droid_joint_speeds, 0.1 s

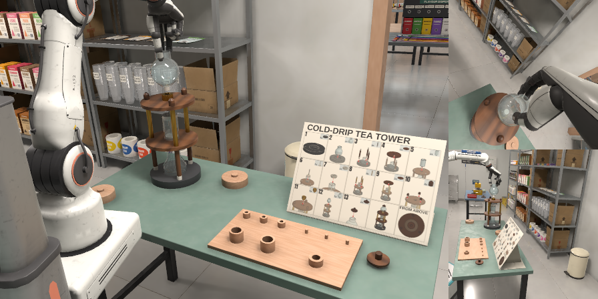R joints 4 14 74 -10 64 -31, 726 4 485, 0 0 -100, 99 13 0, 46, tips 21 29 176, 34 96 178, 9 97 178, -14 61 79, -31 60 72. Torso joints 474. Camera -640 -561 731, 89 24 -39, 23 -97 -5

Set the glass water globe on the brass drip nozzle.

[0.03, 0.01, 0.04, 0.05, -0.01, -0.03, 0.78, 0.000, 0.000, 0.000, 0.000, 0.000, 0.000, 0.000, 0.000, 0.000, 0.000, 0.000, 0.000, 0.000, 0.000, 0.000, 0.000]
